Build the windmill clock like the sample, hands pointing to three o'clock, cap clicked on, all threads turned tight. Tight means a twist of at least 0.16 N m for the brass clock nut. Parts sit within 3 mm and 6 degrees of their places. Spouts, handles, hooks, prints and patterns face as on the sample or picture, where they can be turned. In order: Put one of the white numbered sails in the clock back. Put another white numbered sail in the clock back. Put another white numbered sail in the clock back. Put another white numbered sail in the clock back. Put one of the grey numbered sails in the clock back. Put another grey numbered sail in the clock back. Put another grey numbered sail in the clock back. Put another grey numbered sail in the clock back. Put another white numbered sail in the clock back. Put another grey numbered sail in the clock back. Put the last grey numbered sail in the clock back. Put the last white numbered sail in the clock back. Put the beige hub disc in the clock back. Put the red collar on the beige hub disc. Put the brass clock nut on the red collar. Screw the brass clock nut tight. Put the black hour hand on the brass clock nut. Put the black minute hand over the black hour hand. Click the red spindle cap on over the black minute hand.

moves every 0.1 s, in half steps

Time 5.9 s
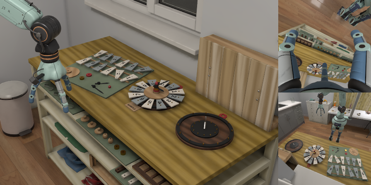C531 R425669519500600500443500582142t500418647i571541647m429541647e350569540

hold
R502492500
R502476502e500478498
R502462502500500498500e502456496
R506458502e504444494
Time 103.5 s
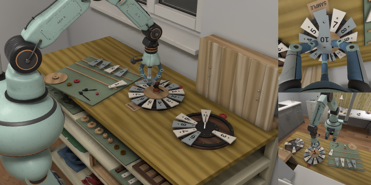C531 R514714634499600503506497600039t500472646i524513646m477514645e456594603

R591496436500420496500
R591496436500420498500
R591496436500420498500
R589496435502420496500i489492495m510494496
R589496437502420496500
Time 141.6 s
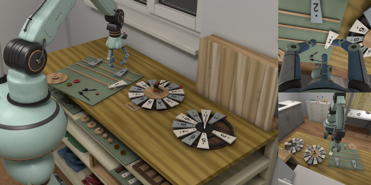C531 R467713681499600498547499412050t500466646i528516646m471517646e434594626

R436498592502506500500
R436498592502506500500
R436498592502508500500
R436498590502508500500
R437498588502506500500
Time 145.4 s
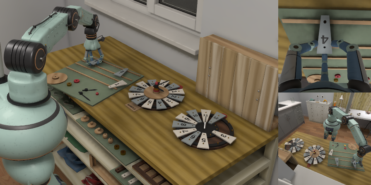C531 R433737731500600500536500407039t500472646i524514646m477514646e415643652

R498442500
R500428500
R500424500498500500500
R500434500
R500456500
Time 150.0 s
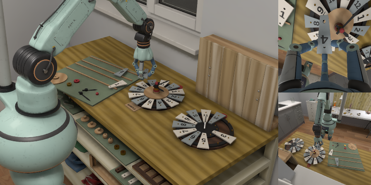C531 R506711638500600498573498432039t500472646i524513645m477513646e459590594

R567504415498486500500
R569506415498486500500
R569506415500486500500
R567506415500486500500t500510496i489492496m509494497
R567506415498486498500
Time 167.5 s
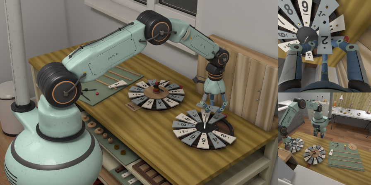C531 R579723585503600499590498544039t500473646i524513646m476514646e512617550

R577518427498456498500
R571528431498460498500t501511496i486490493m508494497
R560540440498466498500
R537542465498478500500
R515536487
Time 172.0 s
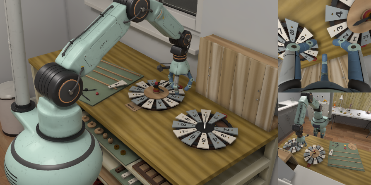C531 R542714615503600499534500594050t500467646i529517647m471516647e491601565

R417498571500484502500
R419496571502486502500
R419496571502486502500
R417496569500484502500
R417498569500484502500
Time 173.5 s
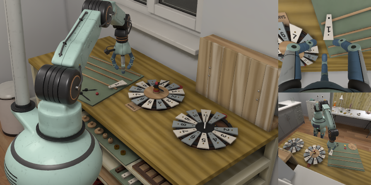C531 R477718670501600499493501600050t500467646i529517647m471516647e458620594

R485588513
R500572502
R502546500
R500522500
hold
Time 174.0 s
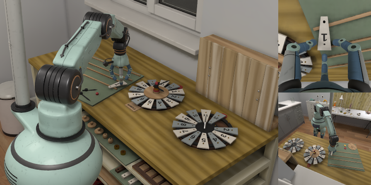C531 R475734672500600499492501600050t500467646i529517647m471516647e457632597

hold
hold
hold
hold
R502512500500500498500
R502522498
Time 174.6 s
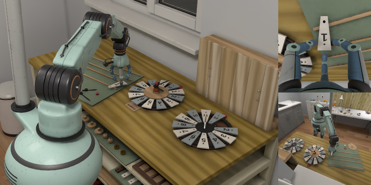C531 R475735672500600500492500600050t500467646i529517647m471516647e457632598

R502522500
R500516500
hold
R500502500
hold
hold
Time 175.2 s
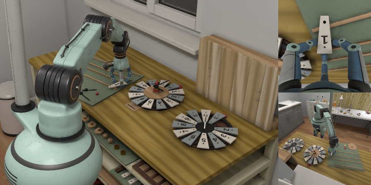C531 R475739672500600500492500600050t500467646i529517647m471516647e457635598

Rt500505500i495497500m504498500
hold
R500502498i495497500m504498500
Rt500501500i498499499m501500500
R500500500t500504498i494496497m505497498
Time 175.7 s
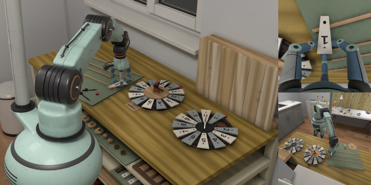C531 R475739672500600500492500600043t500471647i525515647m474515647e457635598

Rt500508497i489493495m511494496
Rt500511496i486492494m514492494
Ri487492495m512493495
R500498500
R500488500
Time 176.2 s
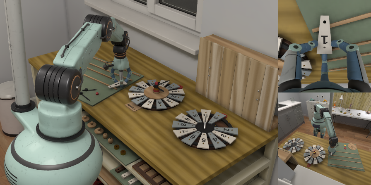C531 R475738672500600500492500600039t500472646i523514646m476513646e457635598

R500474500m511494496
R500452500
R498434500
R500424500
R500428500
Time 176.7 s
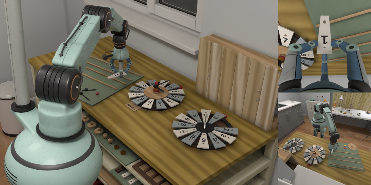C531 R475723672501600500492500600039t500472646i523514646m476513646e457625596

R500446500
R500466500i488491495
R500484500
hold
hold
hold
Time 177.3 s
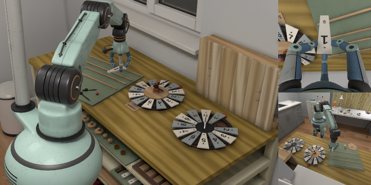C531 R475716672500600500492500600039t500472646i524514646m476513646e456620594

B500498500
B500493500
B500485500
B500477500
B500471500
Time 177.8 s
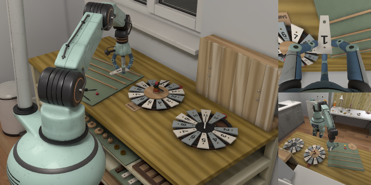C531 R479716668501600499492501600039t500472646i524514646m476513646e460620590

B500469500
B500469500
B500472500
B500477500
B500484500
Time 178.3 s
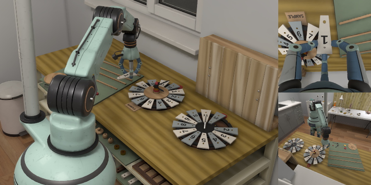C531 R489716654500600500492500600039t500472646i524514646m476513646e470620577

Ri489490495 B500492500
hold
hold
hold
hold
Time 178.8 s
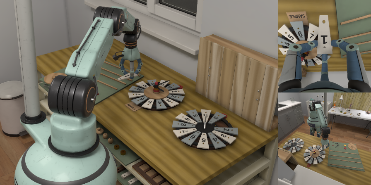C531 R489716653500600500492500600039t500472646i524513646m477513646e471620576

hold
Ri488491495m509493496
hold
hold
R500486500
R506470496
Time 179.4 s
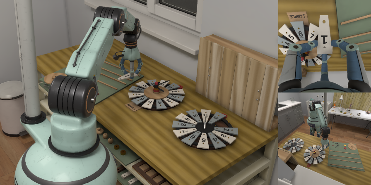C531 R490715653500600500492500600039t500472646i524513646m477513646e471619576

R527460481500502500500
R553464466500504500500
R574480453500506500500
R582502445500506500500
R584514445500506498500
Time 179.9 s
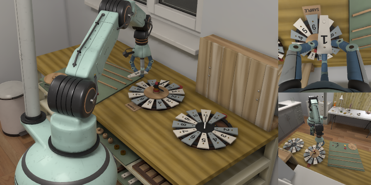C531 R504709643500600500496500600039t500472646i524513646m477513646e478609569

R584516443500506498500
R584516443500508498500
R586516443500508498500
R586516445500506498500
R584514445500506498500
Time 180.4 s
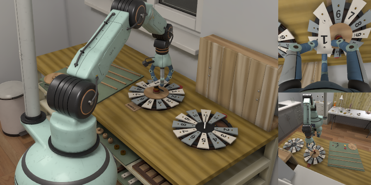C531 R528713628502600501502499600039t500472646i524513646m477513646e490607562

R584516443498506500500
R584516443498506500500
R584516445500506498500
R584516443500508498500
R586516443500508498500
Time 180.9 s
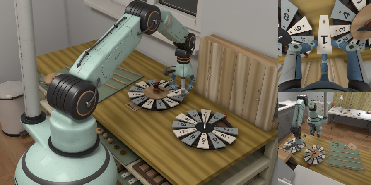C531 R551718612502600500508500600039t500472646i524513646m477513646e503610555

R586516445500506498500
R584514445500506498500
R584516443500506498500
R586516443500506498500
R584516445500508498500
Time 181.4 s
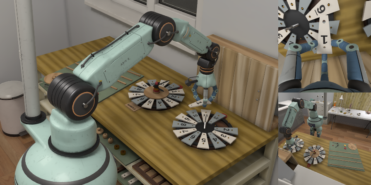C531 R574722597503600500514499599039t500472646i524513646m477513646e515617547

R584516443502508498500
R582518445502506498500
R576530449500506498500
R566540457
R539540476500502498500
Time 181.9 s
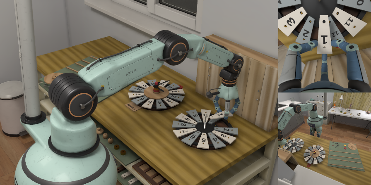C531 R595729583504600501520498598039t500472646i524513646m477513646e525632539

R514534491t501511496i488492495m508493497
R502520498
hold
hold
R500500500
hold
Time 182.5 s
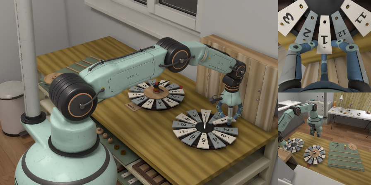C531 R597734581505600501520498598039t500472646i524514646m476512646e526637539

R502504500
R502510500
R502512500500498500500
R500510500
R500506500
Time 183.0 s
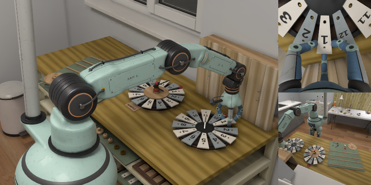C531 R598736581504600501519498598039t500472646i524514646m476512646e527639539

R500504500i489490495m509495497
hold
hold
hold
Rt500506498i494495498m505497498
Rt500499500i499500500m500499500
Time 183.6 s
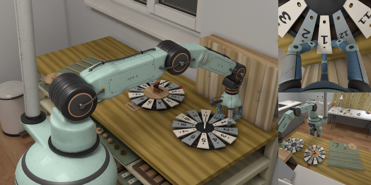C531 R598737581505600501519498598040t500472646i524514646m476513646e527639539

Rt500498500i502501500m498501500
Rt500497500i503501500m497502500
hold
Rm499501500
R500496500t500501500
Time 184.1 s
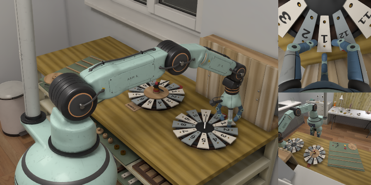C531 R598736581505600501519498598046t500468646i527515646m473515646e527639539

R500486500t500501500
R500468500t500500501i501501500m499501500
R500448500t500499500
R500436500t500498500
R500434500i501501500
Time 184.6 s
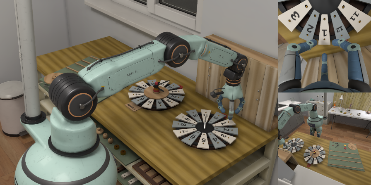C531 R598724581505600501519498598048t500468646i528515646m472516646e526632538

R500444500
R500460500
R498480500m500501500
R500492500
hold
hold
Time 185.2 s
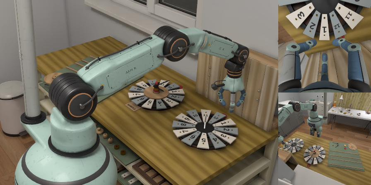C531 R598717581505600501519498598049t500467646i528516647m472516646e525626538

R500500500
Rm499500500
Rt500493502i506504502m493504502
Rt500477505i520512504m480511505
Rt500462503i534520502m467519503
Rt500459498i536521498m464520498
Ri526515496m474515496
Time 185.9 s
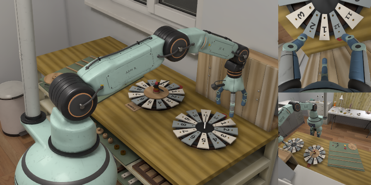C531 R598717581505600501519498598117t500432650i558533650m443533651e525626538

Rt500485496m486508496
hold
hold
hold
hold
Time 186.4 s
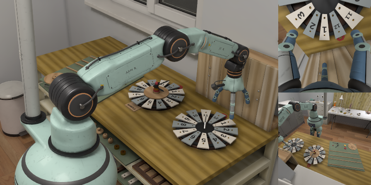C531 R598717581505600501519498598142t500417646i571541647m429541647e525626538

Rt500501500 B500503500
B500509500
B500515500
B500521500
B500526500
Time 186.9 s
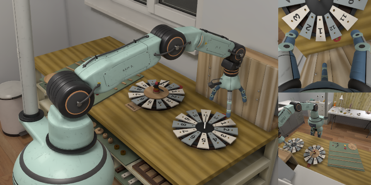C531 R594717586504600501519498598142t500418646i571541647m429541647e521626542

B500529500
B500532500
B500534500
B500535500
B500535500
